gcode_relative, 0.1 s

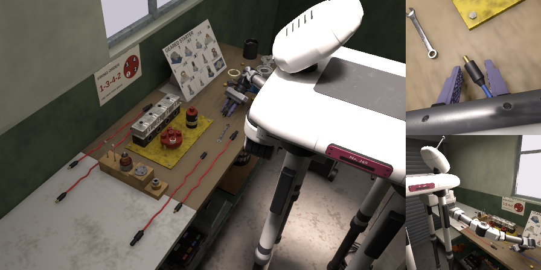R 576 -463 10, 21 66 -72, 95 -31 -1, 36. Base. Camera 30 824 1145, 34 -65 -68, -87 -49 4

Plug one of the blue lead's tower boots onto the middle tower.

G91 G1 X0.0 Y0.0 Z0.0 A0.0 B0.0 C0.0 S0.4
